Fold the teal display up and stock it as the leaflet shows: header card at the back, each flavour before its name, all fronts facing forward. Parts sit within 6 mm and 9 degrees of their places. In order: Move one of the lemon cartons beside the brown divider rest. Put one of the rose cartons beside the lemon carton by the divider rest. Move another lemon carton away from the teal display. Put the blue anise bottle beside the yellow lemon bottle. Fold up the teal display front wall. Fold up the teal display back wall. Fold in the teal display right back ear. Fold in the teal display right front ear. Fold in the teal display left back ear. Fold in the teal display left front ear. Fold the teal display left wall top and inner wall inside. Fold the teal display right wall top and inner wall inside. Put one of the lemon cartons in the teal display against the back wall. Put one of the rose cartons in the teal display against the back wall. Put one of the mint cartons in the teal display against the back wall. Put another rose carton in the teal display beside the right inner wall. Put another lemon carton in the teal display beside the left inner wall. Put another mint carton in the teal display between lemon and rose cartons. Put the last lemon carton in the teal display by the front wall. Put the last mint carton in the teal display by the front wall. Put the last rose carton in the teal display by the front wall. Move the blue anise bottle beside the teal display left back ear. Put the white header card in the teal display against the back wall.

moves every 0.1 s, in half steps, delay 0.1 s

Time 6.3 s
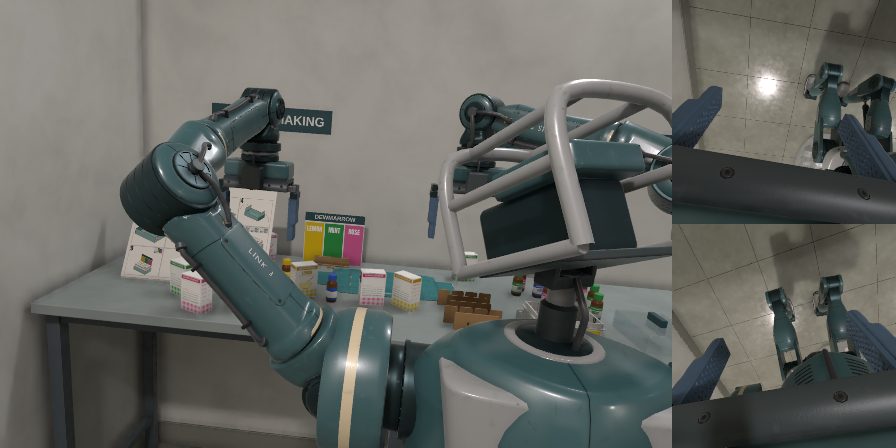C512 R560544446500600500599500484110e614507398 L467548446500600500599500484110e454519377

hold
R500498500 L500498500
R500490500e500490500 L500490500e500490500
R500480500e500480500 L500480500e500480500
R500470500e500468500 L500470500e500468500
R500462500e500462500 L500462500e500462500
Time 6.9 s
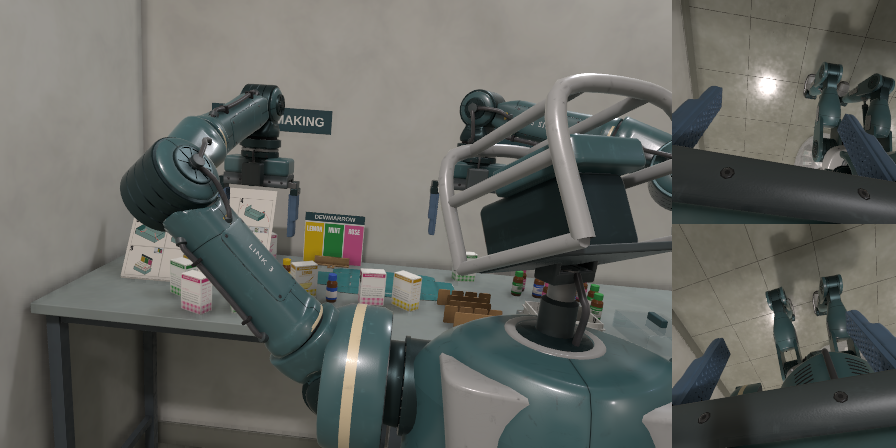C512 R560541446500600500599500484110e614505398 L467545446500600500599500484110e454516377

R500454500e500458500 L500454500e502456501
R500446500e497458500 L500446500e503454503
R500448500e497458500 L500448500e503454503
R500456500e500458500 L500454500e500456500
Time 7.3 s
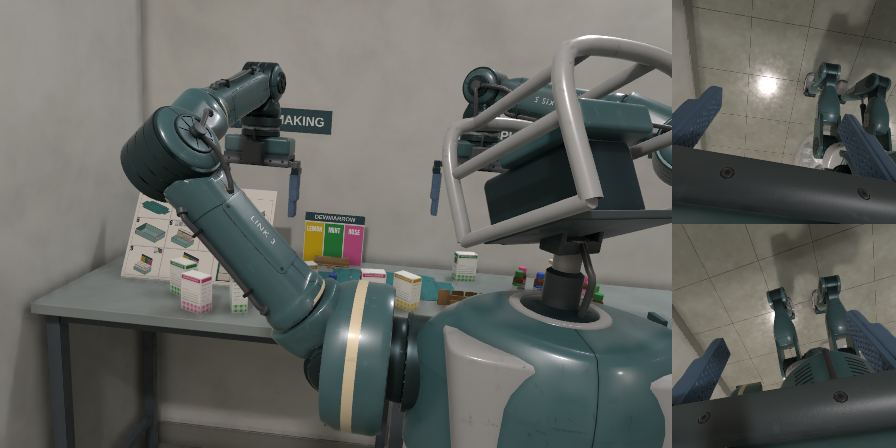C512 R560532446500600500599500484110e614497398 L467536446500600500599500484110e454508377

R500460500e500458500 L500460500e500458500
R500462500e500458500 L500462500e498460499
R500460500e500458500 L500460500e500458500
R500460500e500458500 L500460500e498458499
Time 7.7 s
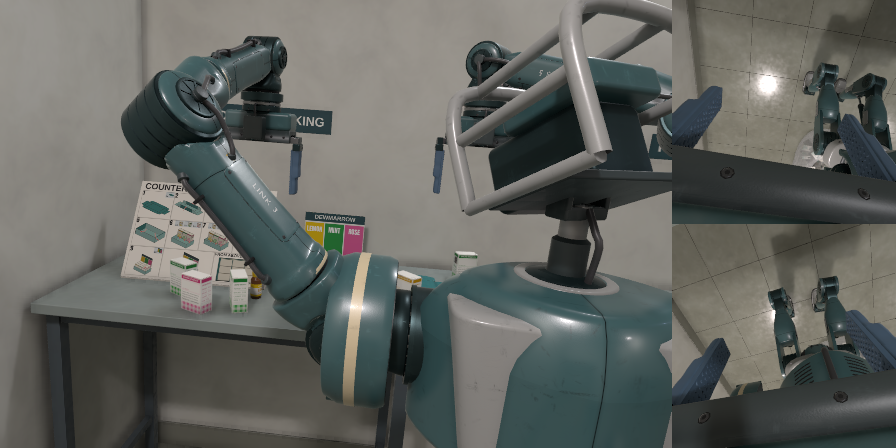C512 R560523446500600500599500484110e614488398 L467526446500600500599500484110e455499377

R500456500e500458500 L500458500e500458500
R500458500e500458500 L500458500e500458500
R500456500e500458500 L500456500e500458500
R500460500e500458500 L500458500e500458500
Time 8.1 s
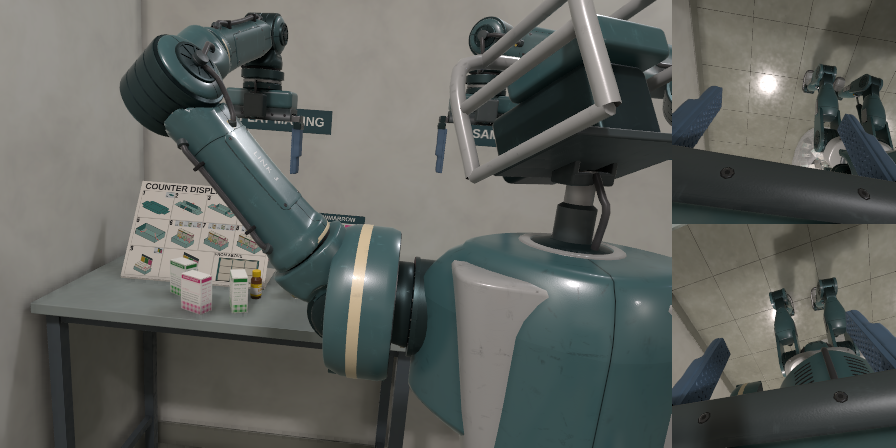C512 R560514446500600500599500484110e614479398 L467518446500600500599500484110e455490377

R500462500e500458500 L500460500e498460499
R500460500e500458500 L500460500e500458500
R500456500e500458500 L500458500e500458500
R500456500e500458500 L500456500e500458500
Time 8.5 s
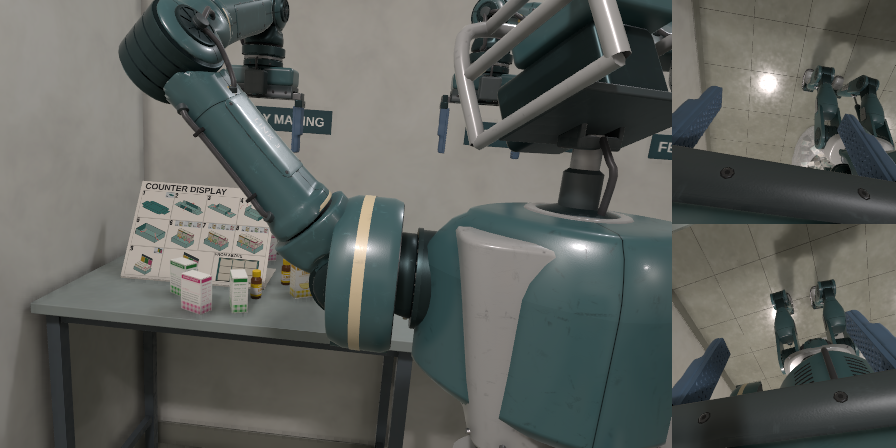C512 R560505446501600500599500484110e614470398 L467509446500600500599500484110e455481377

R500458500e500458500 L500458500e500458500
R500460500e500458500 L500460500e500458500
R500460500e500458500 L500460500e500458500
R500460500e502458501 L500460500e500460500
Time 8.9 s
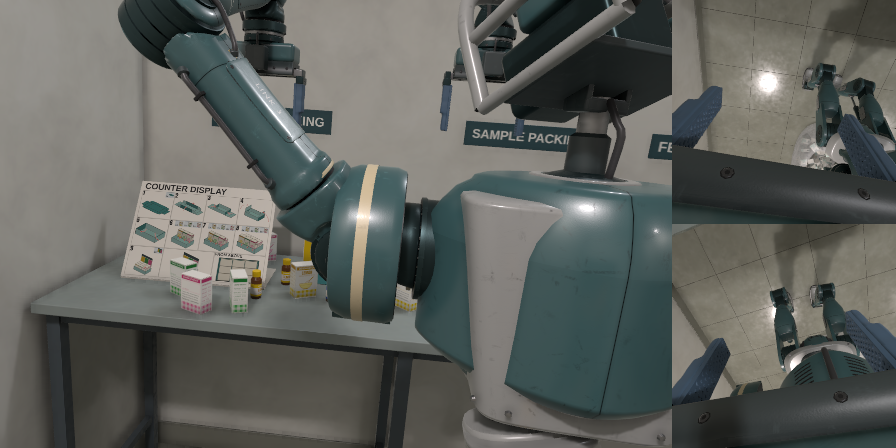C512 R560496446500600500599500484110e614461398 L467500446500600500599500484110e455472377

R500460500e502458501 L500460500e498458499
R500458500e500458500 L500458500e500458500
R500462500e500458500 L500462500e498460499
R500468500e503458500 L500468500e496462499
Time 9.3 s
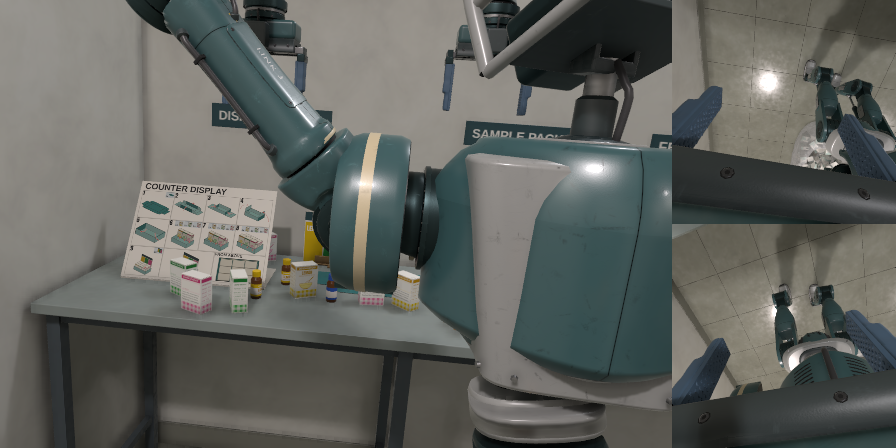C512 R560488446501600500599500484110e614452398 L467492446500600500599500484110e455463377

R500478500e503466500 L500478500e496472499
Re503482500 Le498486499
L500498500
hold
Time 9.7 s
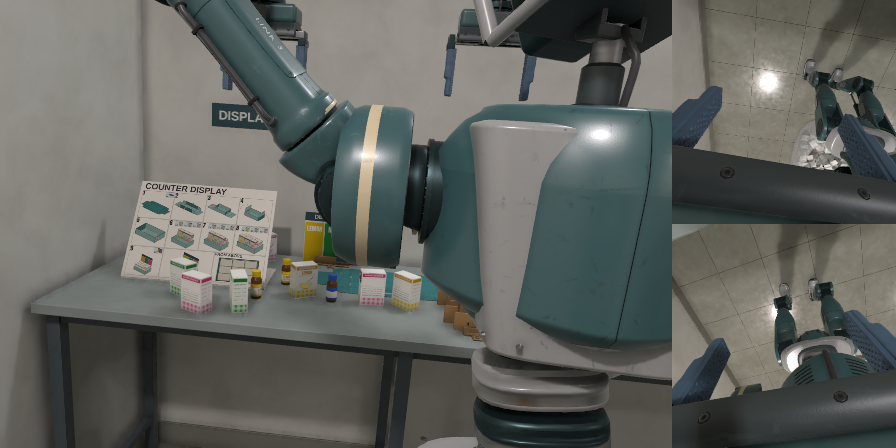C512 R560483446500600500599500484110e614445398 L467486446500600500599500484110e454457377

hold
R500498500 L500498500
R500498500500500500480 L500498500500500500480
R512516495500488500500 L500510482503504500500
R533546483498470499500 L499526452506508500500
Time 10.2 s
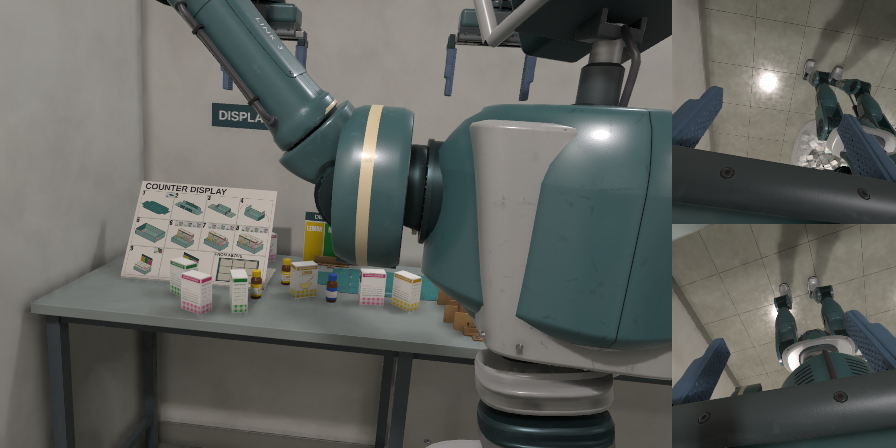C512 R560482446500600500599500484107e614446398 L467486446500600500599500484104e454457377

R555570473498458499500 L497544426510512498500
R569582469498452499500e590502493 L496558412513516498500e451584413
R580588468498458499500e602516501 L490574413513516498500e459598407
R584592467498474499500e607528502 L485586419513514498500e478596400
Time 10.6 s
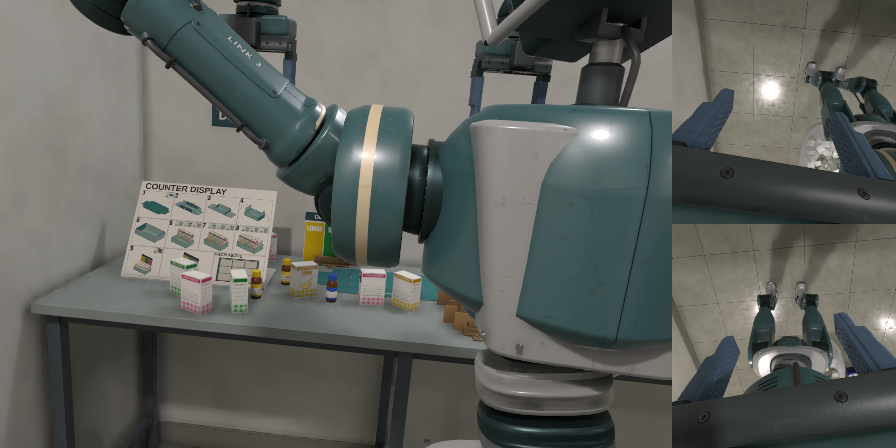C512 R570496442501600500599499511090e629446397 L467495433501600507597500476090e445469363

R582594462500494500500e597526491 L482596429510512498500e495594401
R576594454500512500500e580518474 L475602439510510498500e508592404
R567596447500528500500e575524477 L470608456508508499500
R559600443500540500500e570530483 L464614472508504499500e519586435
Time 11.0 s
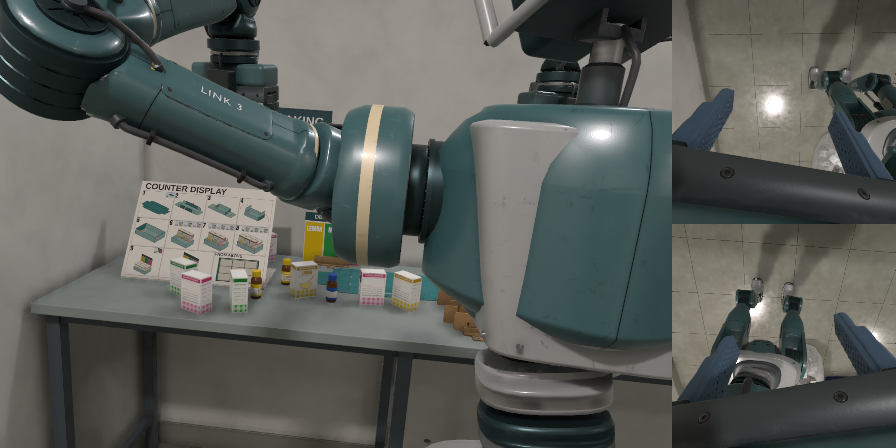C512 R587515434501600500598499518090e649450395 L463515418504599516594501467090e443490342

R551596446499542502500e562536495 L464616490506500500500e512582455
R540584453499538502500e545526494 L464616506503498500500e503578479
R526560467500528500500e524514494 L466616521500494500500e496552499
R511528484500514500500 L470614538498492499500e484520518
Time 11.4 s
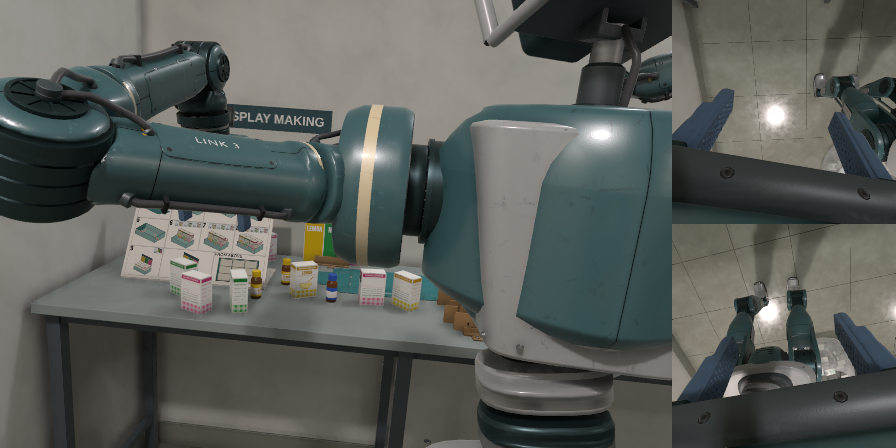C512 R598535423500600500600500490090e662457392 L456539415505598520594502466090e446508332

R503506497500504500500 L482604555494488500500e466494549
L497590574489484501500e445478592
L523560583482482503500
L553522582479482503500
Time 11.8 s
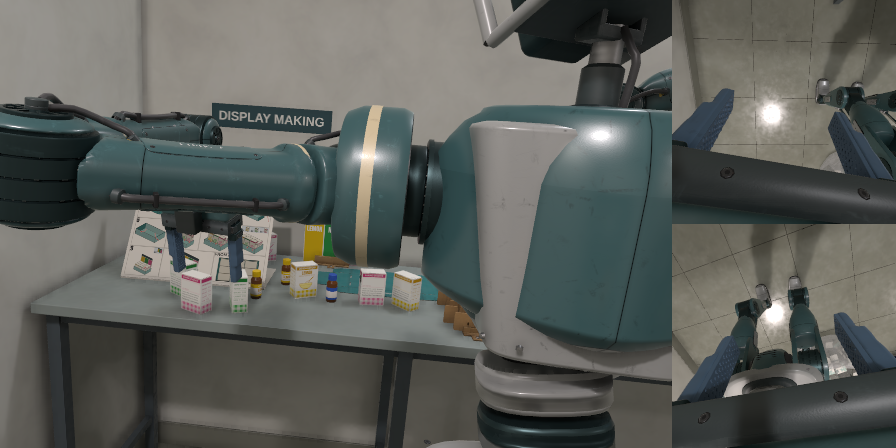C512 R599539421500600500599500484090e664457392 L452561426504598517596501473090e439509342

R500500500 L572488567478486505500
L574468545482490503500
L554468526487494502500
L525482511
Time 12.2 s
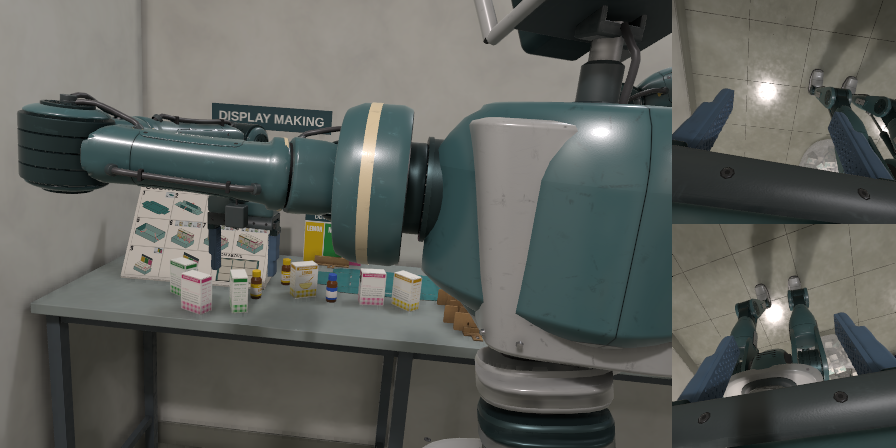C512 R599539421500600500599500484090e663457392 L465561440500600502599500483090e430508372

hold
hold
hold
R529496512500490500507e533526492 L534488506501496496500
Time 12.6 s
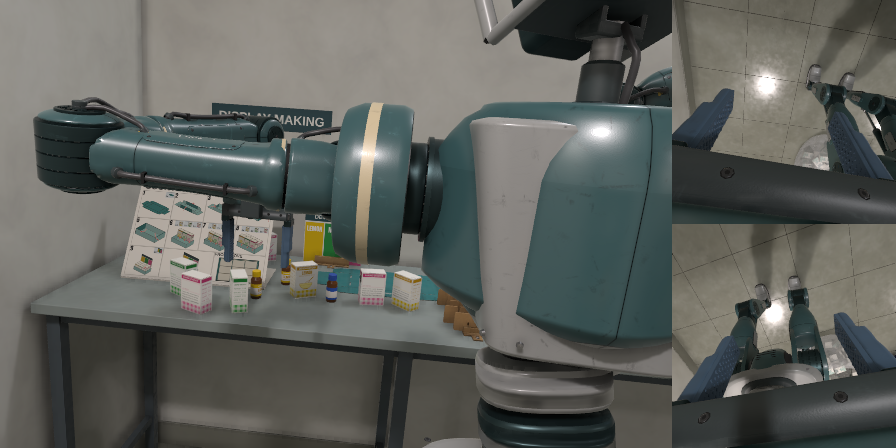C512 R599539421500600500599500484090e663457392 L468559442500600500599500484090e429509378

R563492522503480500500e568558485 L572476514501492490500
R595500518501470498500e588572468 L603466525505504485500
R607518507501466496500e584574454 L613460528506518487500
R591550501502484494500e569580469 L604442523504516495500
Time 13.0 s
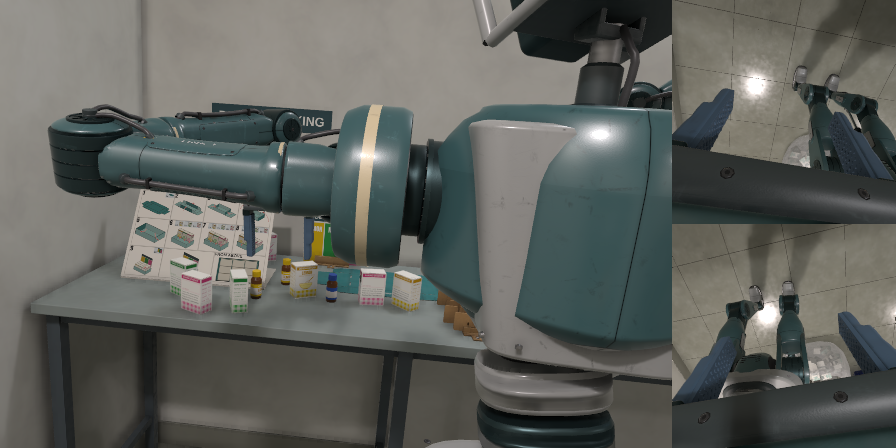C512 R611538424500600501600500497097e675466388 L481555445506600502599495485090e429511387

R567580508502508494500e549574492 L585422518499508504500
R542600528501534496500e523564528 L562416514495496512500
R519602548500550497500e504556556 L543426508494488513500
R503596561500560500500e492550567 L521456503495490509500
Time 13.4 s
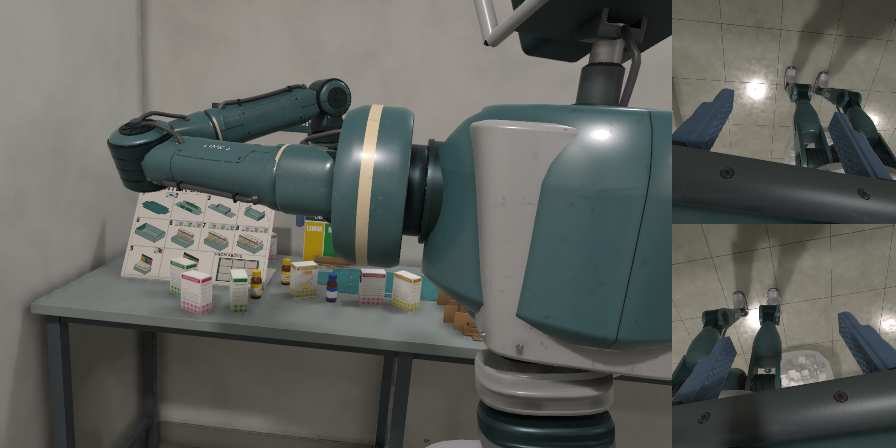C512 R626553426503600502600497494097e686482386 L500540448504600502598496479090e436512412

R494588566502562501500
R491582569502562504500 L498500499
R489578572502560504500e481546560
R490568567502556504500e476548556
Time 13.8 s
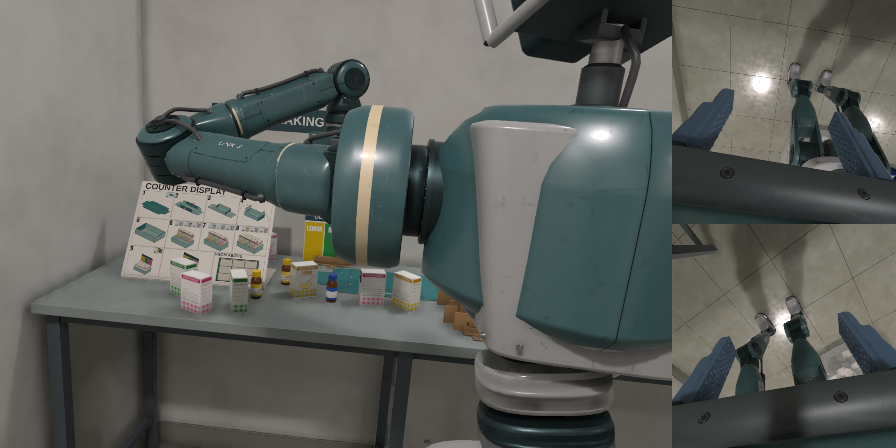C512 R626572440503600500588498453097e683491400 L502534449500600500599500484090e440511420

R490556557500548503500
R493532536502528501500
R495510515502510501500
hold
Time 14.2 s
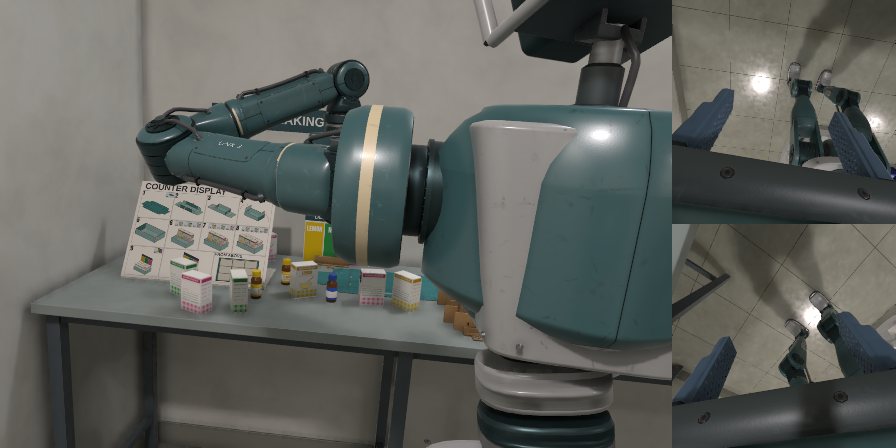C512 R624584451501600499568499427097e679498410 L502534449500600500599500484090e440511420

R500498500
hold
B502502500
B504505500
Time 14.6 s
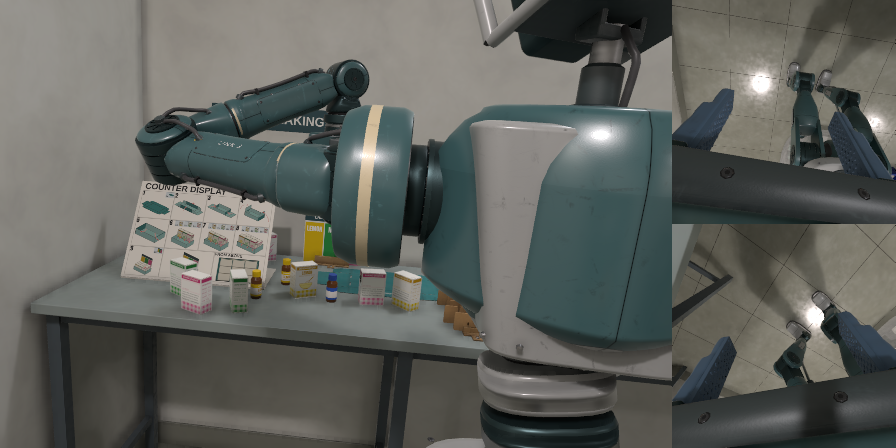C512 R624584451500600500568500426097e679498410 L502534449500600500599500483090e440511420

B508508500
B511512499
B514515499
B517519499
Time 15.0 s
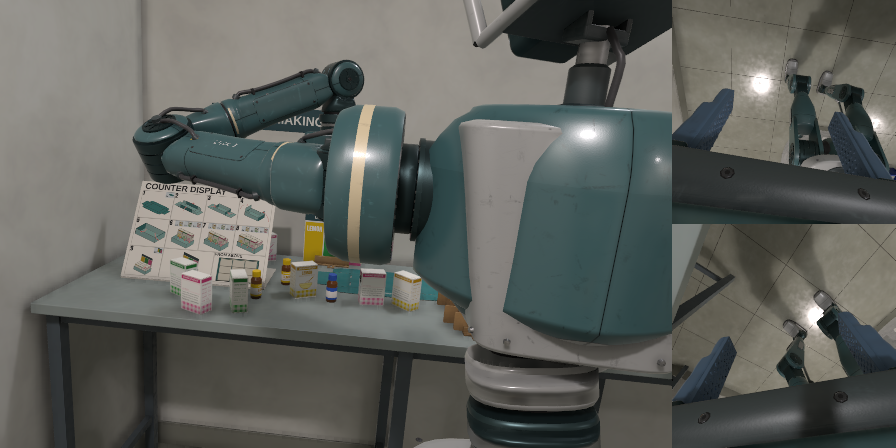C512 R622584455500600500568500426097e676498413 L500534452500600500599500483090e438511423

B520522499
B522525499
B525527499
B527530499
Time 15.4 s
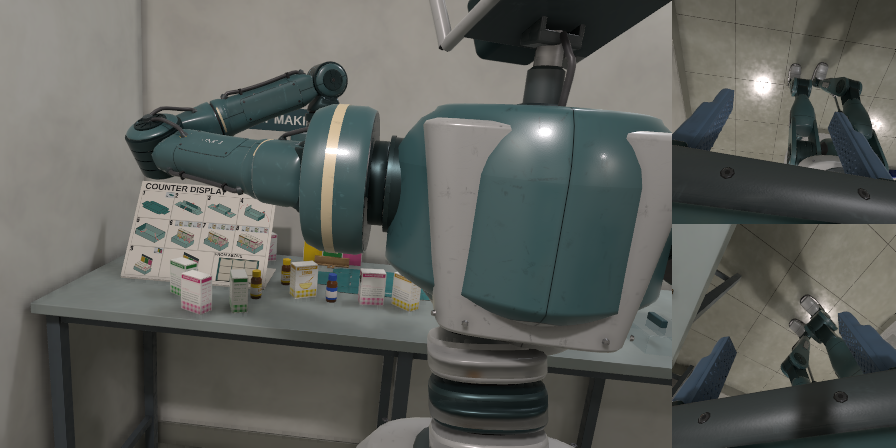C512 R614584464500600500567500426097e669498422 L493534462500600500599500483090e430511433

B529532498
B531534498
B533536498
B534538498
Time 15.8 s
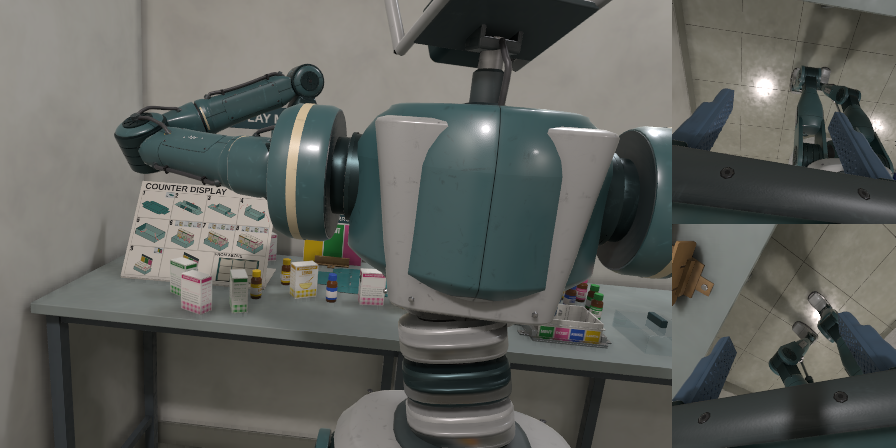C512 R604584478500600500567500426097e658498436 L482534476500600500598500483090e420511448

B535538498
B536539498
B537540498
B537541498
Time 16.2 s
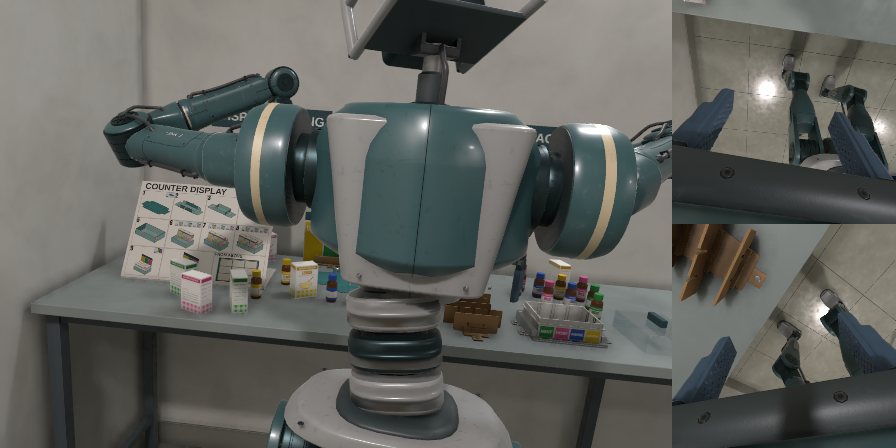C512 R591584495500600500567500425097e645498452 L469534494500600500598500482090e406511466

B537541499
B536540499
B535539498
B535538498
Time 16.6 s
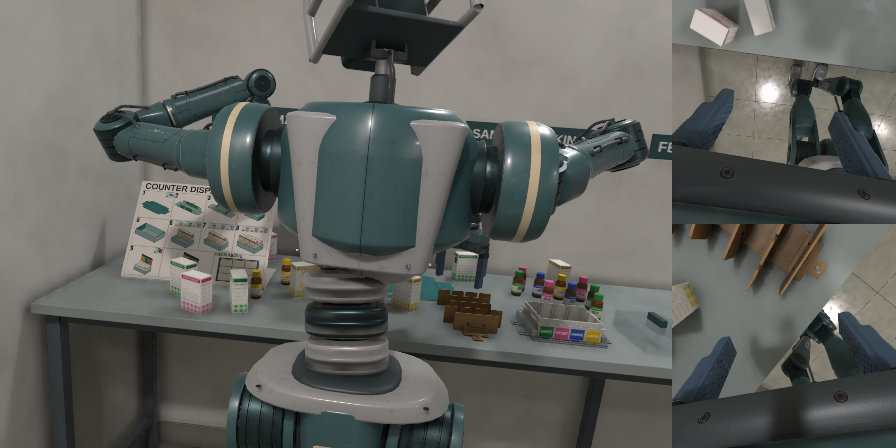C512 R577584513500600500566500425097e631498470 L455534512500600500598500482090e392511484

B534537498
B532535498
B530533498
B528531499
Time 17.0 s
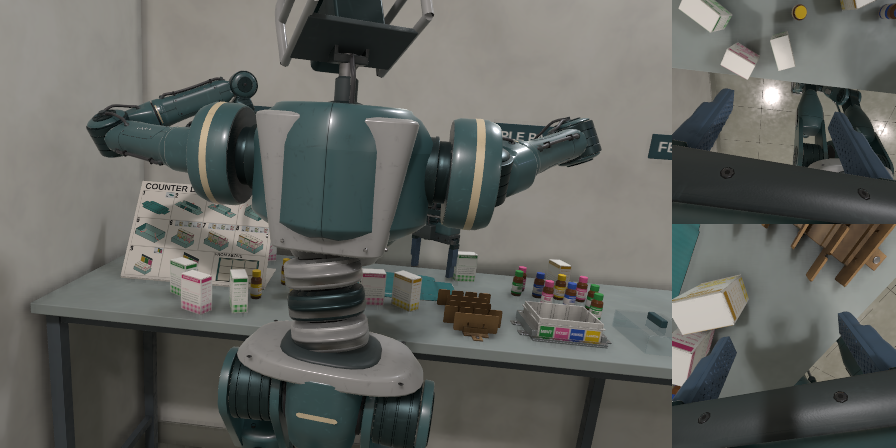C512 R564584529500600500566500425097e618498486 L443534530500600500598500481090e380511502

B527529499
B525527499
B522524499
B518521499
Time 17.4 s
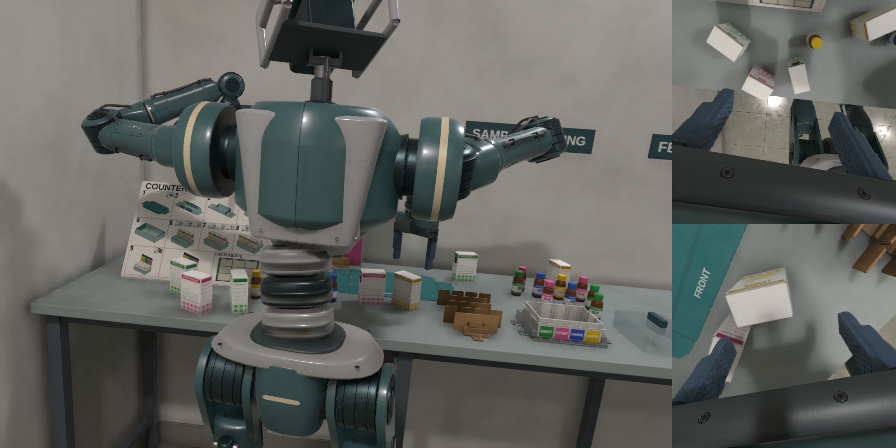C512 R555584543500600500566500425097e608498499 L433534543500600500598500481090e370511516

B515517499
B513514499
B510510499
B507507500
